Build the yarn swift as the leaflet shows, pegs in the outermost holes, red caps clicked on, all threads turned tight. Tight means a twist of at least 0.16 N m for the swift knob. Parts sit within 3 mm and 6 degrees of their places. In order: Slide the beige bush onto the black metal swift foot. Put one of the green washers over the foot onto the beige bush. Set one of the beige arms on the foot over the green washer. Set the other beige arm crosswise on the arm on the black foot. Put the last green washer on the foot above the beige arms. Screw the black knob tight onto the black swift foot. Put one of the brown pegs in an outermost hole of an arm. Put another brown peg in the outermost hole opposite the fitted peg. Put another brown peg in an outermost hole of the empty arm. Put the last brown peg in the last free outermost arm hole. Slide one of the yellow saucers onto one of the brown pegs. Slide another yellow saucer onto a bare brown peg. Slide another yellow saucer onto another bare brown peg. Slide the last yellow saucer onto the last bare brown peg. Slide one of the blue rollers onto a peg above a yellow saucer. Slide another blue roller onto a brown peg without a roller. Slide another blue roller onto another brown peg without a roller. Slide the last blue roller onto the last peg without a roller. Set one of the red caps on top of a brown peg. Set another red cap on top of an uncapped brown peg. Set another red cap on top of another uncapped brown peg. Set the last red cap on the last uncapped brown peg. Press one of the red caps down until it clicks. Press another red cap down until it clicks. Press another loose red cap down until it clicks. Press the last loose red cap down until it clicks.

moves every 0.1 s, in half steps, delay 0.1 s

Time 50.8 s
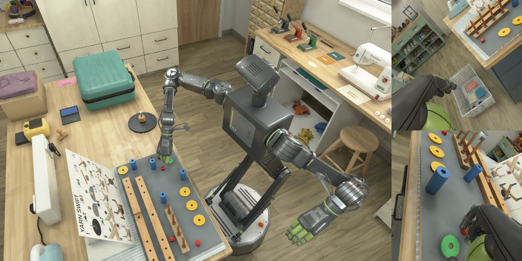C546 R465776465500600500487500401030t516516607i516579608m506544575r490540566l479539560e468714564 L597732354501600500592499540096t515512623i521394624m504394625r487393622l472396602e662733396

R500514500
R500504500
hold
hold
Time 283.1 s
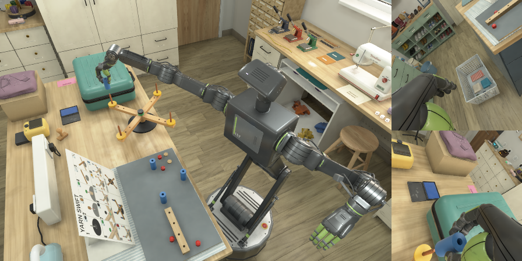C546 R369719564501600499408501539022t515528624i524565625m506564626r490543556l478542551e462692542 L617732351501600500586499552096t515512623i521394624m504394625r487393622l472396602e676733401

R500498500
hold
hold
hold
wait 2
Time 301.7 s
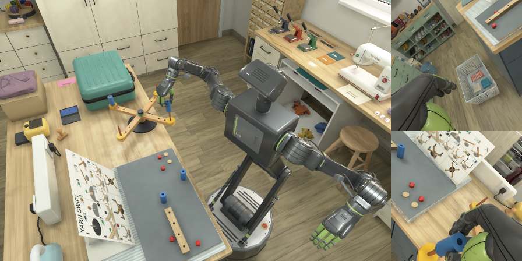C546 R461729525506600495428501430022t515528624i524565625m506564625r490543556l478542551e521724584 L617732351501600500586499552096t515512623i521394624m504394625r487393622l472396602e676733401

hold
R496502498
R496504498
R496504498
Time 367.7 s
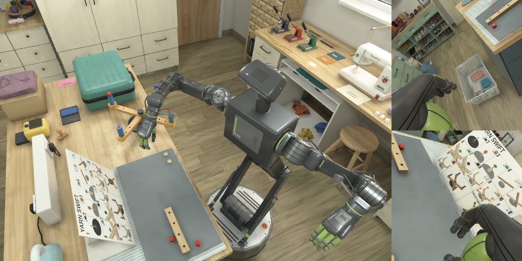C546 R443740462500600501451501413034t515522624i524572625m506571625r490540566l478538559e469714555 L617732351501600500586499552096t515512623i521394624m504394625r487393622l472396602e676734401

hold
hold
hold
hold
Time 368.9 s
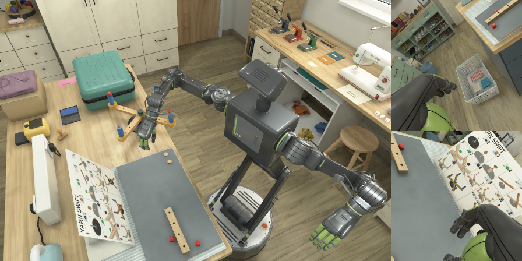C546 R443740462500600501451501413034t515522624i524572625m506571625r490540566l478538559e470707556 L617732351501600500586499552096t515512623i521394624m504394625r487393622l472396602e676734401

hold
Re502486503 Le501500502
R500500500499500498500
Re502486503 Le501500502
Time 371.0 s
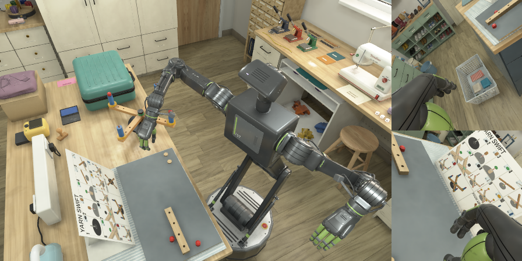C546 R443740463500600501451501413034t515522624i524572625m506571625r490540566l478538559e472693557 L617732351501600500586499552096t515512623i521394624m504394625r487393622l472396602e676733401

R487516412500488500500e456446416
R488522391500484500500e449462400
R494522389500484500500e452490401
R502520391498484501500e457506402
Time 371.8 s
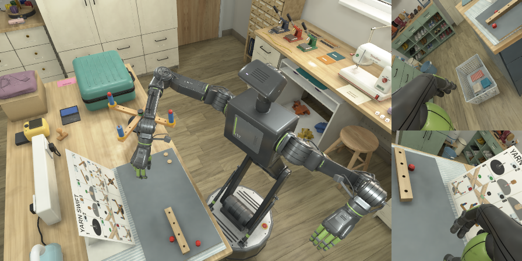C546 R444748421500600501471501404034t515522624i524572625m506571625r490540566l478538559e457685515 L617732351501600500586499552096t515512623i521394624m504394625r487393622l472396602e676733401

R541518402497482499500
R549516407497482499500e502506407
R555518413498484501500e509504410
R561518419498484501500e514506415
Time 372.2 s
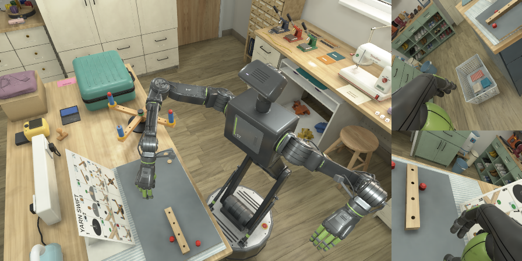C546 R452752402501600501483501401034t515522624i524572625m506571625r490540566l478538559e456686500 L617732351501600500586499552096t515512623i521394624m504394625r487393622l472396602e676733401

R567518422498484501500
R571516424497484499500
R574516429497484499500
R578516432500484500500e531516423
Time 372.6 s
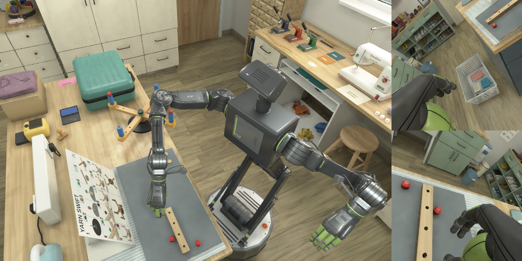C546 R469757381500600501497501400034t515522624i524572625m506571625r490540566l478538559e461690477 L617732350501600500586499552096t515512623i521394624m504394625r487393622l472396602e676733401

R582516434500484500500e537512422
R583516436497484499500e540514427
R582518439497486499500e542524430
R579518445498486501500e543526436
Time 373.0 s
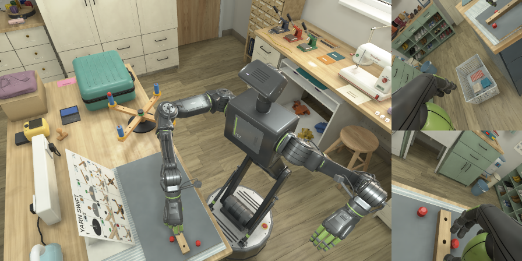C546 R485761368500600501508501400034t515522624i524572625m506571625r490540566l478538559e467693464 L617732350501600500586499552096t515512623i521394624m504394625r487393622l472396602e676733401

R570518453500488500500e543526444
R552520466499492498500e535522458
R533522480497494499500e523522472
R514514492
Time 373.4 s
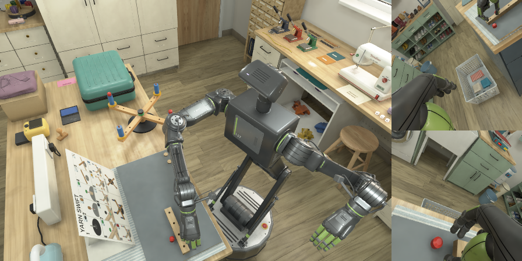C546 R500765357501600501517501401034t515522624i524572625m506571625r490540566l478538559e476698452 L617732350501600500586499552096t515512623i521394624m504394625r487393622l472396602e676733401

hold
R499498503
hold
hold
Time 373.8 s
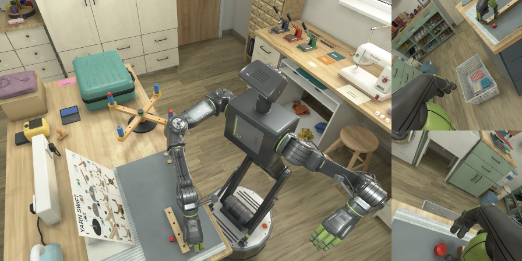C546 R502768356500600500518500402034t515522624i524572625m506571625r490540566l478538559e477700451 L617732351501600500586499552096t515512623i521394624m504394625r487393622l472396602e676733401

hold
R500496504
R501496506
R501496506
hold
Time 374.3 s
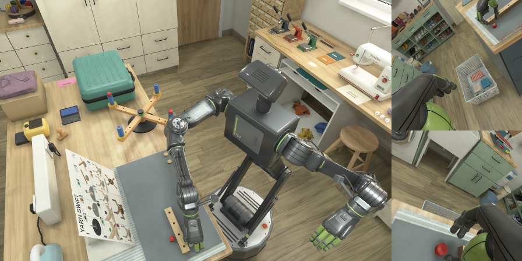C546 R502768356500600500518500402034t515522624i524572625m506571625r490540566l478538559e477700451 L617732351501600500586499552096t515512623i521394624m504394625r487393622l472396602e676733401

hold
R501508506500498500500
R503520512
R502528511500498500500
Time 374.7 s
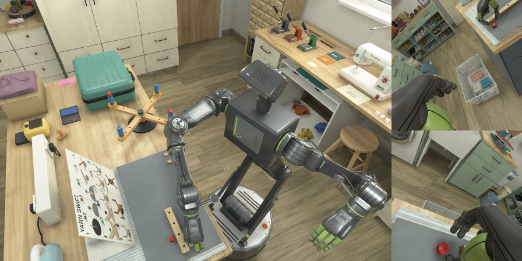C546 R502769357500600500519500402034t515522624i524572625m506571625r490540566l478538559e477700451 L617732351501600500586499552096t515512623i521394624m504394625r487393622l472396602e676733401

R501528506
R502524503
R501516502
hold
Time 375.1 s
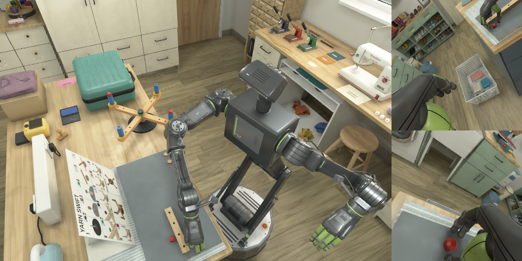C546 R502775357500600500519500402034t515522624i524572625m506571625r490540566l478538559e477704451 L617732351501600500586499552096t515512623i521394624m504394625r487393622l472396602e676733401

R500500504
hold
hold
R499498503t500506500i500494500m500494500
Rt500512500i500488500m500488500
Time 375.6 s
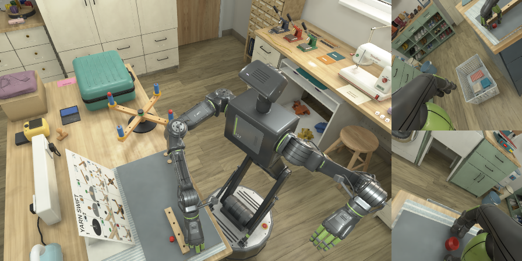C546 R502776357500600500519500402034t515522624i524572625m506571625r490540566l478538559e477704451 L617732351501600500586499552096t515512623i521394624m504394625r487393622l472396602e676733401

R499498503t500511500i500488500m500488500
R499498503t500501500i499499500m500499500
Rt501505498i499499499m500499499r500500499l501501499
R499496503t501510497i499497498m500498498r500500497l501501497
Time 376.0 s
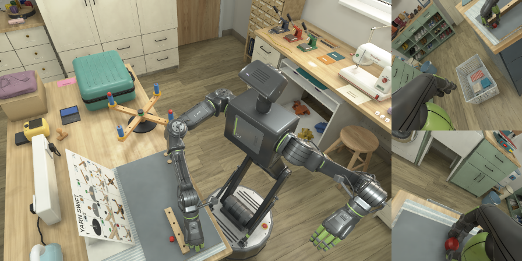C546 R502776357500600500519500402018t515530625i524563626m506562626r490540566l478539559e477704451 L617732351501600500586499552096t515512623i521394624m504394625r487393622l472396602e676733401

R498484504t501510497i499495498m500496498
R493468511500502500500t501509498i499494499m500495498r500500497l501500497
R481454530500506500500i499494499r500500497e481458523
R466448551500510500500l500500498e469444542
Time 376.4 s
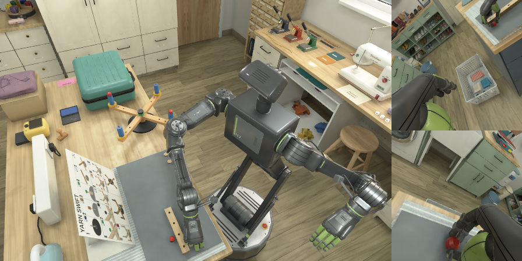C546 R501773358500600500519500402015t515532624i524563625m506562625r490540562l479539556e476702452 L617732350501600500586499552096t515512623i521394624m504394625r487393622l472396602e676733401

R450452568500514500500r500500497l500500498e462440561
R441462580500518500500
R437468585500520500500r500501497l500501498
R438474587500520500500
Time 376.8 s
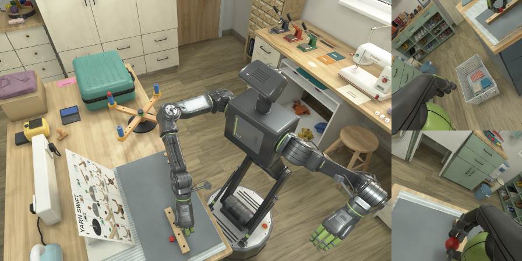C546 R491763371500600500508500400015t515532624i524562625m506561625r490540559l479539554e468690465 L617732351501600500586499552096t515512623i521394624m504394625r487393622l472396602e676733401

R438474587502518499500e471466583
R436474588503518501500r500501499l500501499e476470584
R436476588501520502500e480478587
R436476588500520500500e484484589
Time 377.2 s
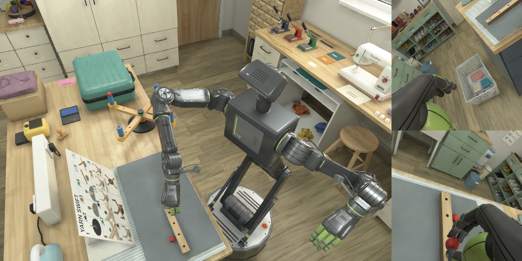C546 R477758390500600500494500400015t515532624i524562625m506561625r490541557l478541552e461683484 L617732351501600500586499552096t515512623i521394624m504394625r487393622l472396602e676733401

R436474588502518499500r499501499l500501499e489486591
R436476588502518499500e494492590
R437476585502518499500e494510595
R437476585501520502500e497524595
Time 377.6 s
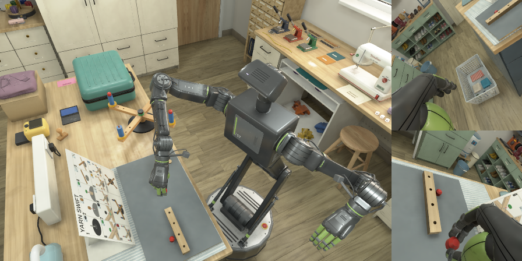C546 R463753409500600500479500402015t515532624i524562625m506561625r490542556l478542551e458680505 L617732351501600500586499552096t515512623i521394624m504394625r487393622l472396602e676733401

R436476588501520502500e505520593
R436474588500518500500e512514589
R436476588502518499500
R435476586502520499500e516532581
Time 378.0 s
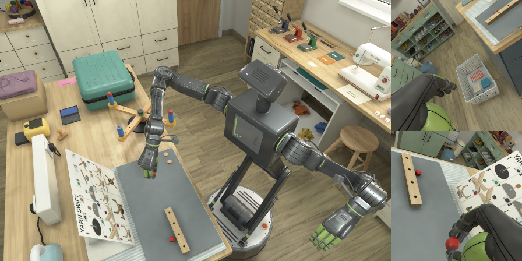C546 R449747428500600499465499406015t515532624i524562625m506561625r490542556l478542551e459684526 L617732351501600500586499552096t515512623i521394624m504394625r487393622l472396602e676733401

R435476586502520499500
R435478586503518501500
R435476586501518502500
R437476585500520500500t500510497m500497499r500501500
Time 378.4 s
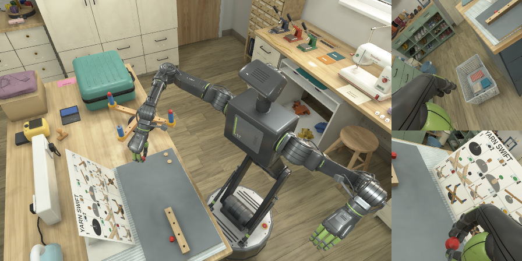C546 R433742449500600500450500413015t515532624i524562625m506561625r490542556l478542551e464693546 L617732351501600500586499552096t515512623i521394624m504394625r487393622l472396602e676733401

R437476585500520500500
R437476585503520501500
R434476584503520501500
R436476583500518500500
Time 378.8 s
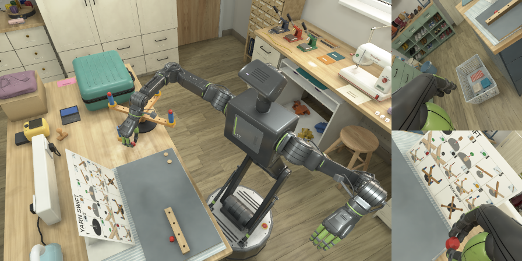C546 R421737465500600500439500421015t514532624i524562625m506562625r490543556l478542551e468697553 L617732351501600500586499552096t515512623i521394624m504394625r487393622l472396602e676733401

R436476583500518500500
R437476585500520500500
R441480580501518502500
R446486573503516501500e505498504
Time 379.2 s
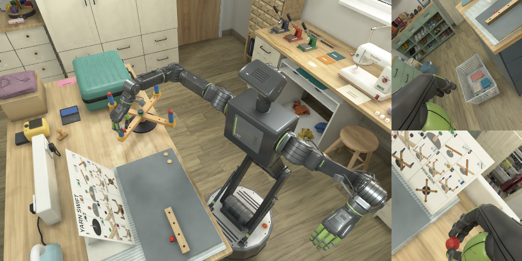C546 R406732484501600499428500431015t514532624i524562625m506562625r490543556l478542551e471700558 L617732351501600500586499552096t515512623i521394624m504394625r487393622l472396602e676733401

R458496554503512501500e504494502
R472504535501508502500
R488506514500506500500
R498502504
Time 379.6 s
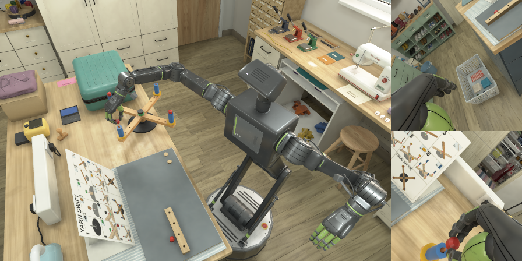C546 R397731497500600500422500438015t514532624i524562625m506562625r490543556l478542551e472700559 L617732351501600500586499552096t515512623i521394624m504394625r487393622l472396602e676734401

hold
hold
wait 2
R498500497
R500500496
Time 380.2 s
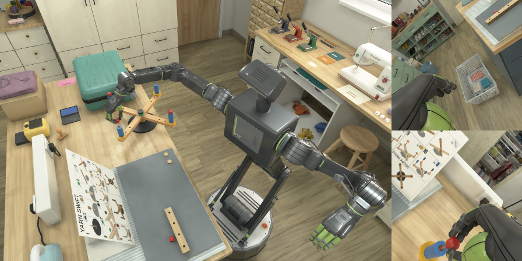C546 R397732497500600500421500439015t514532624i524562625m506562625r490543556l478542551e472700559 L617732351501600500586499552096t515512623i521394624m504394625r487393622l472396602e676733401

Rt502509497
hold
hold
R500512500498500501500
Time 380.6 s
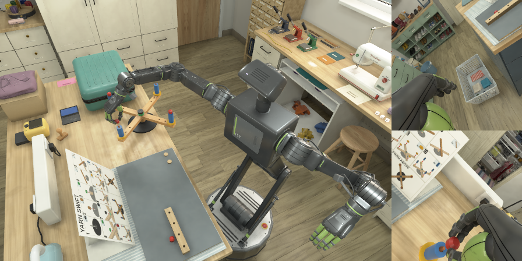C546 R397732497500600500421500439015t515532624i524562625m506562625r490543556l478542551e472700559 L617732351501600500586499552096t515512623i521394624m504394625r487393622l472396602e676733401

R501524502496500500500
R502524503
R501518502
R500510500
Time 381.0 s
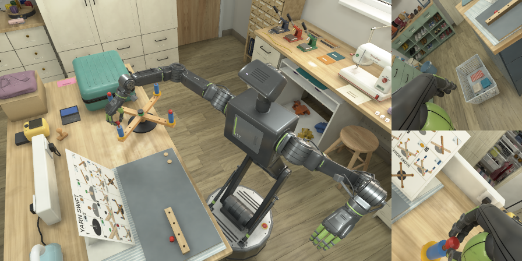C546 R397736497500600498421499439015t515532624i524562625m506562625r490543556l478542551e473702560 L617732351501600500586499552096t515512623i521394624m504394625r487393622l472396602e676733401

hold
hold
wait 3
R500500500
R500504500
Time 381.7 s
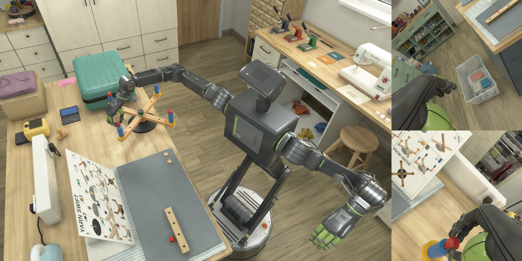C546 R397737497500600498421499439015t515532624i524562625m506562625r490543556l478542551e473702560 L617732351501600500586499552096t515512623i521394624m504394625r487393622l472396602e676733401

R500508500
R500510500
R500510500
R502508499
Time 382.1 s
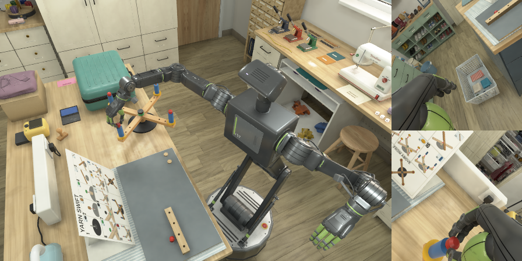C546 R397739497500600498421499439015t515532624i524562625m506562625r490543556l478542551e473703560 L617732351501600500586499552096t515512623i521394624m504394625r487393622l472396602e676733401

R501506497
hold
R500500500
hold
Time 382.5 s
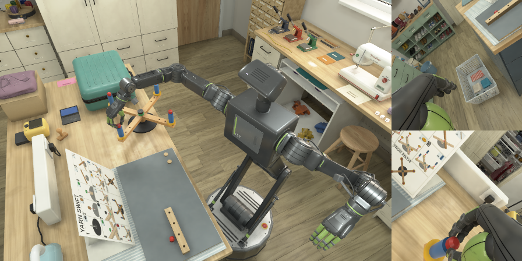C546 R397740497500600498421499439015t515532624i524562625m506562625r490543556l478542551e473703560 L617732351501600500586499552096t515512623i521394624m504394625r487393622l472396602e676733401

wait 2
Rt501504499i500497499m500498499
R500500500t499500500i500499500m500499500
Rt500498500i500502500m500502500
R501498497t500496500i500505500m500505500
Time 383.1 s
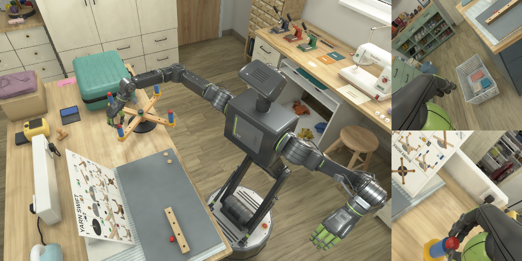C546 R397741497500600498421499439017t514531624i524563626m506562625r490543556l478542551e474703560 L617732351501600500586499552096t515512623i521394624m504394625r487393622l472396602e676733401

R502484496500498500500t500492500i500509500m500509500r500499502l500499501
R505470490500496500500m500508500r500499504l501497503
R518472464500492500500l500499504
R534482437500484500500i500501500r500499506l500500505
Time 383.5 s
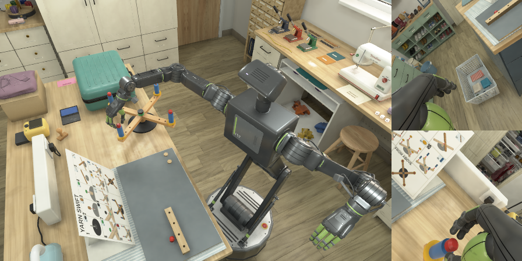C546 R397737495500600498422499437033t514523624i524571626m506571625r490542559l478540553e473702559 L617732351501600500586499552096t515512623i521394624m504394625r487393622l472396602e676733401

R545498416500480500500l501499504
R551512406500478500500r500499504l501499504
R553520402500476500500r500500502l501499503e480480470
R554522404500474500500t501500501r500500502e480472467
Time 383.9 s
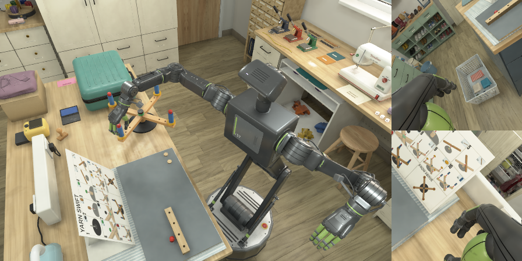C546 R408738477500600498433499426034t514522624i524572626m506572625r490541564l479539558e469698554 L617732351501600500586499552096t515512623i521394624m504394625r487393622l472396602e676733401

R554520404500476500500
R554520404499476498500
R552520405499476498500
R554518404498476501500
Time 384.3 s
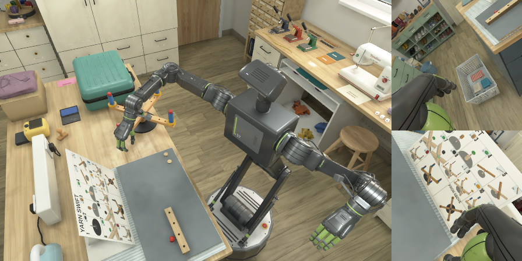C546 R420743456501600499448500414034t515522625i524572626m506572625r490541566l479539560e463693544 L617732351501600500586499552096t515512623i521394624m504394625r487393622l472396602e676733401

R554520404498476501500e475480436
R552520405500476500500e476480430
R553520407500476500500e478486425
R553520407498476501500e480494421
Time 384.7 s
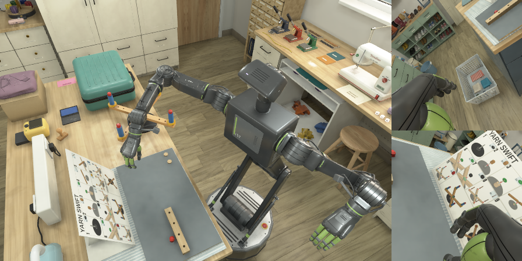C546 R432747435501600500465500406034t515522625i524572626m506572625r490541566l479539560e458689528 L617732351501600500586499552096t515512623i521394624m504394625r487393622l472396602e676733401

R552520405498476501500e484496416
R552520405500474500500e488498411
R553520407500476500500e492504409
R553518407498476501500e496512409
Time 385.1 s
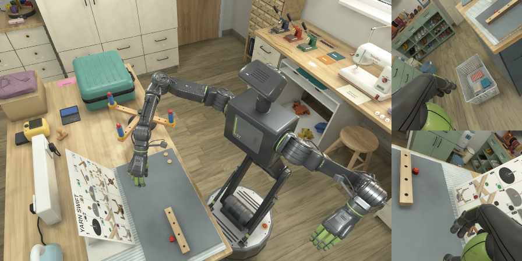C546 R442752416501600500481500402034t515522625i524572626m506572625r490541566l479539560e456688514 L617732351501600500586499552096t515512623i521394624m504394625r487393622l472396602e676733401

R553520407497476499500e502516407
R553520407497476499500
R555518409500476500500
R553518410500476500500
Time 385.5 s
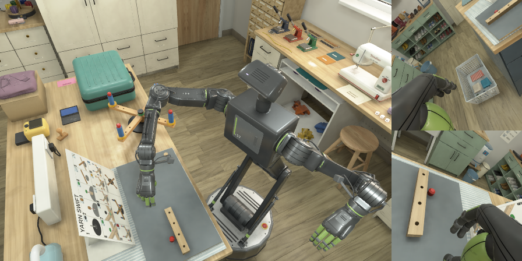C546 R454756395501600500499500400034t515522625i524572626m506572625r490541566l479539560e456692493 L617732351501600500586499552096t515512623i521394624m504394625r487393622l472396602e676734401

R553520407498476501500e529532405
R553520410498476501500e538534400
R550520413498478501500e545540408
R545522424498480501500e549544414
